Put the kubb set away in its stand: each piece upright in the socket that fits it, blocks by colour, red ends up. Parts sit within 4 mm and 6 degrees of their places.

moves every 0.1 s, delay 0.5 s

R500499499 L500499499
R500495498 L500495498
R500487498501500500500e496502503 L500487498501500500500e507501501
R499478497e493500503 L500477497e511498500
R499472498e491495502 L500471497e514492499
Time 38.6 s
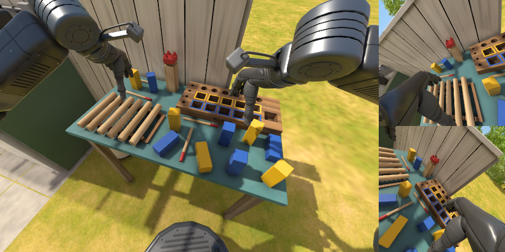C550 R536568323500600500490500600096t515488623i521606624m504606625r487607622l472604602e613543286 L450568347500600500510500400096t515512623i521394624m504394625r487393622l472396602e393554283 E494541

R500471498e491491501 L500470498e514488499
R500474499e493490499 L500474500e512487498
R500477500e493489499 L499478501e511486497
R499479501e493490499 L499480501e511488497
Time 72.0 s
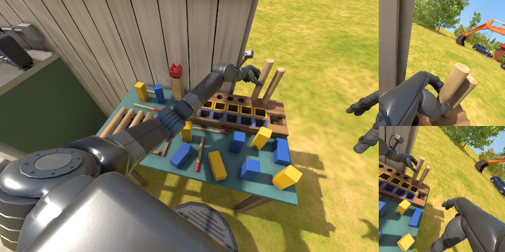C553 R591569295500600500551500586096t515488623i523606624m506606625r490540567l479539560e626559224 L579607389582554478474501403024t516473624i524434625m507433625r490457556l478458551e477598322 E531550

L499513499
L499513499
L499512499
L499507499
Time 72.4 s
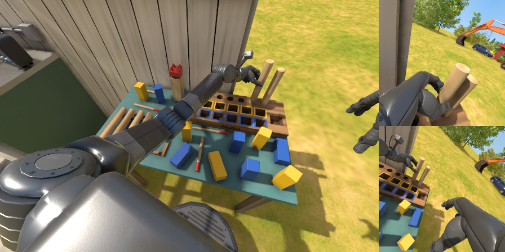C553 R591569295500600500551500586096t515488623i523606624m506606625r490540567l479539560e626559224 L579609389582554478474501403024t516473624i524434625m507433625r490457556l478458551e477598322 E531550

hold
hold
hold
L499499500
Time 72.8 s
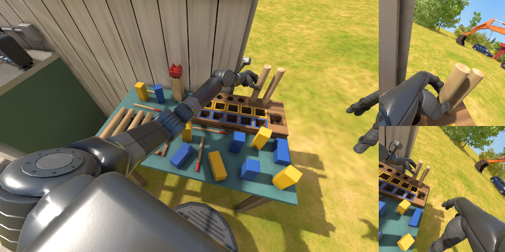C553 R591569295500600500551500586096t515488623i523606624m506606625r490540567l479539560e626559224 L579615389582554478474501403024t516473624i524434625m507433625r490457556l478458551e477600321 E531550

Lt501482495i499509498m499510497
Lt499500500i500501500m500501500
L494493500t500501500i500499500m500499500
L486484502t500501500i500498500m500498500
L478473503501501500500t501500500i500497500m500498500
L472466500502503501500t500502500i500497500m500498500
L472467490504506503500t500508500i500492500m500492500r500502503l501502502
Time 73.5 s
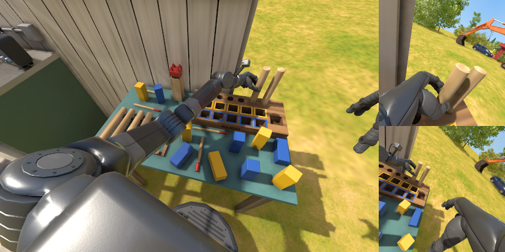C553 R591569295500600500551500586096t515488623i523606624m506606625r490540567l479539560e626559224 L579615389582554478474501403025t516474624i524434625m506433625r490457556l478458551e478600321 E531550

L478474477507511505500t500512500i500487500m500487500r500503504l500501503
L485482467510515506500t500512500i500488500m500488500r500502507l501502506
L489486463510516506500m500493500l500501504
L490489462510516506500r500500504e481499503
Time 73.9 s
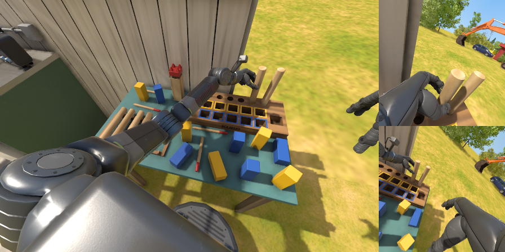C553 R591569295500600500551500586096t515488623i523606624m506606625r490540567l479539560e626559224 L573608390581554478473502404030t516476625i524431625m506431625r490457556l478458551e471600323 E531550

L491489462510517506500t500501500r500500502l500500502e482497504
L491491463510517506500r500500502
L492493463510516506500l500500502
L493494462510516506500r500500501
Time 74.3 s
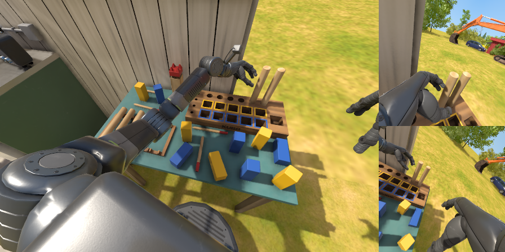C553 R591569295500600500551500586096t515488623i523606624m506606625r490540567l479539560e626559224 L565599380573562473458509410055t516488625i524418625m507418625r490460562l479460555e462601324 E531550

L494497462510516506500
L494500462510516506500
L494503463510516506500l501501501
L495505462510516507500
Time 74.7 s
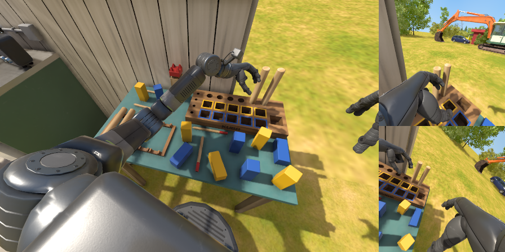C553 R591569295500600500551500586096t515488623i523606624m506606625r490540567l479539560e626559224 L560596365560573467438517424058t515490625i524417625m507417625r490460565l478460558e455601325 E531550

L496508462510516507500
L497510462511516506500
L498512462511516506500
L497512462510515506500
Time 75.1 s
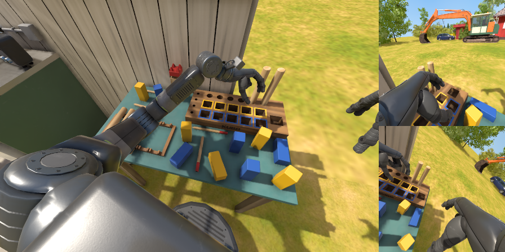C553 R591569295500600500551500586096t515488623i523606624m506606625r490540567l479539560e626559224 L557596349546582467421521442058t515490625i524417625m507417625r490460566l478460559e452600326 E531550

L497511462510515506500
L497512462510516506500
L497512461510516506500
L497512461510515506500
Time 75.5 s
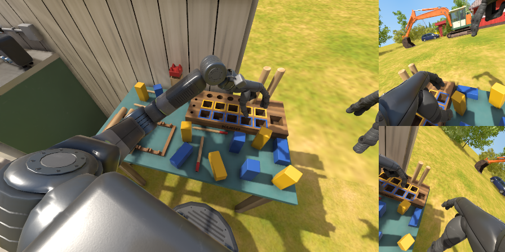C553 R591569295500600500551500586096t515488623i523606624m506606625r490540567l479539560e626559224 L555600334531591471409520465058t515490625i524417625m507417625r490460566l479461560e452600326 E531550

L497511461510515506500
L497511462510515506500
L497512463510515507500
L497514468508513506500
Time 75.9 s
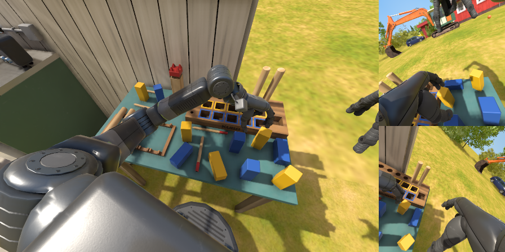C553 R591569295500600500551500586096t515488623i523606624m506606625r490540567l479539560e626559224 L554606319518596480402515489058t515490625i524417625m507417625r490460566l479461560e454600326 E531550

L497516475506510504500
L498513485504506502500
L498507493
L499501498500501500500
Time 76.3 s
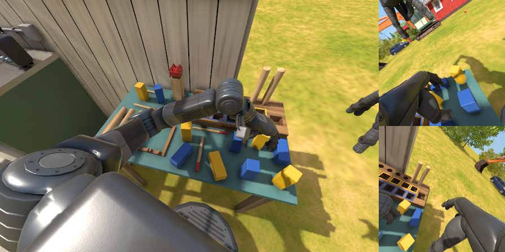C553 R591569295500600500551500586096t515488623i523606624m506606625r490540567l479539560e626559224 L552611304506600492401507512058t515490625i524417625m507417625r490460566l479461560e459600326 E531550

hold
L499499500
hold
hold
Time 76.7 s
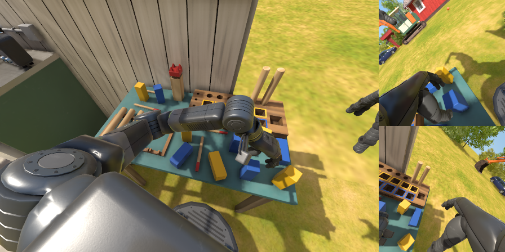C553 R591569295500600500551500586096t515488623i523606624m506606625r490540567l479539560e626559224 L552617295500600500403500524058t515490625i524417625m507417625r490460566l479461560e461601325 E531550

hold
hold
hold
hold
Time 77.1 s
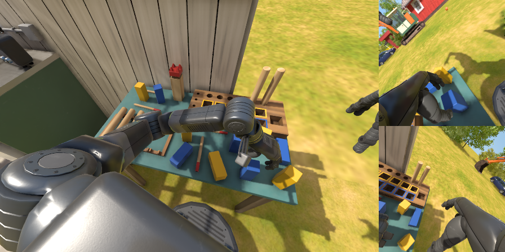C553 R591569295500600500551500586096t515488623i523606624m506606625r490540567l479539560e626559224 L552617295500600500403500525058t515490625i524417625m507417625r490460566l479461560e461601324 E531550

L499508500
L499518500501501500500
L498522500
L499519500
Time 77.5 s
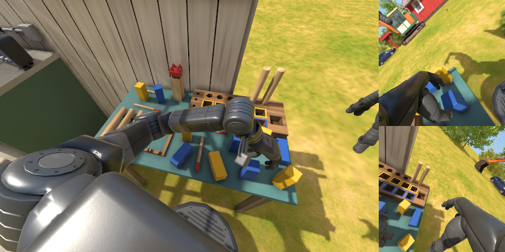C553 R591569295500600500551500586096t515488623i523606624m506606625r490540567l479539560e626559224 L551617295500600500403500525058t515490625i524417625m507417625r490460566l479461560e461601324 E531550

L499515500
L499511500
hold
L499502499
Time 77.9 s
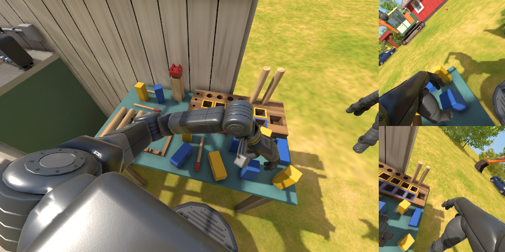C553 R591569295500600500551500586096t515488623i523606624m506606625r490540567l479539560e626559224 L552622295500600500403500526058t515490625i524417625m507417625r490460566l479461560e459604323 E531550

hold
L499499499
hold
hold
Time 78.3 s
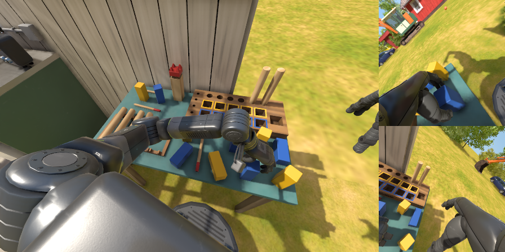C553 R591569295500600500551500586096t515488623i523606624m506606625r490540567l479539560e626559224 L551628296500600500403499526058t515490625i524417625m507417625r490460566l479461560e458606321 E531550

Lt500498500i500503500m500503500
Lt500495500i500505500m500505500
Lm500505500
Lt500496500i500505500m500505500
Lt499496500i500505500m500505500
Lt499496500i500505500m500505500
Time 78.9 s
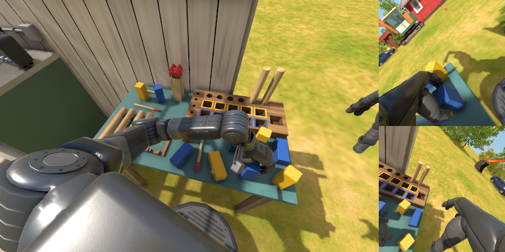C553 R591569295500600500551500586096t515488623i523606624m506606625r490540567l479539560e626559224 L551629295500600500403500526057t515490625i524417625m507417625r490460566l479461560e458606321 E531550

Lt500496500i500505500m500505500
Lt500500499i500501500m500501500
Lt501491499i499504500m500503499r500500499l500500499
Lt501483497i499507499m500507498r500500497l500500497
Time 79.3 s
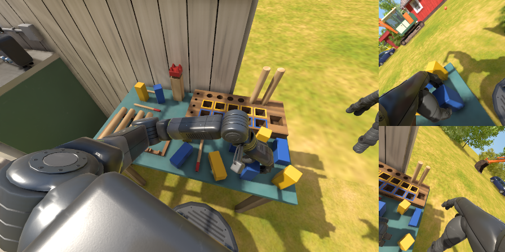C553 R591569295500600500551500586096t515488623i523606624m506606625r490540567l479539560e626559224 L551629295500600500403500526046t515485625i524424625m506424625r490460566l479461560e458606321 E531550

L499497500t502477495i499510497m499510496
L499486500i499510497r500500497l501500497
L500473500t501478495i499512497m499512496r500500497l501499497
L501463504m500512497
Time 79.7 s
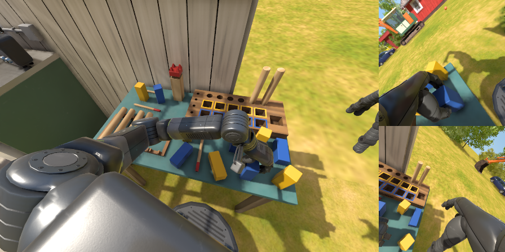C553 R591569295500600500551500586096t515488623i523606624m506606625r490540567l479539560e626559224 L552629295500600500403500526042t515484624i524426626m507426626r490460566l479461560e458606321 E531550

L504457510r500500497l500500498
L509456519r500500497l500500498
L513458528
L516461533
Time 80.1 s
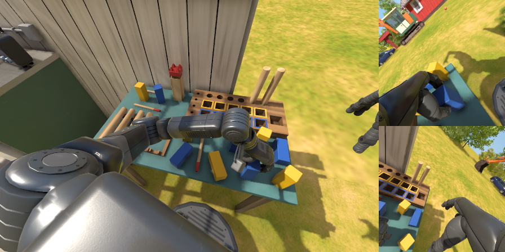C553 R591569295500600500551500586096t515488623i523606624m506606625r490540567l479539560e626559224 L552624295500600500403500526039t515481624i524426625m506427625r490460562l479461556e459604323 E531550

L517463536r500499498l500499499
L518466537
L519470540
L520479542r499499499l500499499
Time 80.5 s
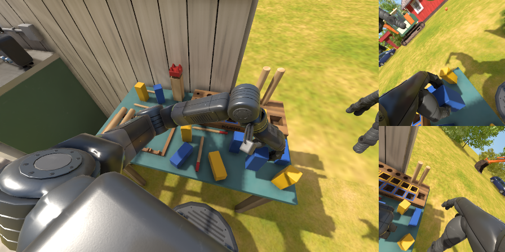C553 R591569295500600500551500586096t515488623i523606624m506606625r490540567l479539560e626559224 L555607303500600500403500526039t515481624i524427625m507427625r490460559l479460553e466594328 E531550

L522488546500500499500
L522500546
L522509546r500498499
L521518544
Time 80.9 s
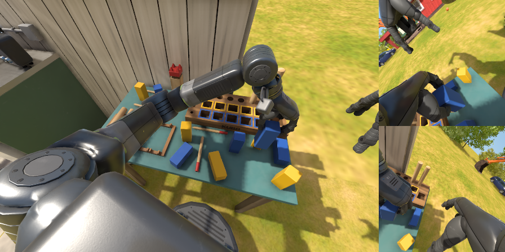C553 R591569295500600500551500586096t515488623i523606624m506606625r490540567l479539560e626559224 L563594318500600500403499526039t515481624i524427625m507427625r491459557l479459552e474583332 E531550

L519524541
L515530533
L511534524
L505534513
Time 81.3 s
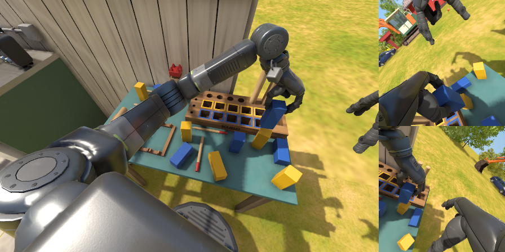C553 R591569295500600500551500586096t515488623i523606624m506606625r490540567l479539560e626559224 L573593337500600499403500526039t515481624i524427625m507427625r490458556l478459551e482576332 E531550

L501530504
L499518500
hold
hold
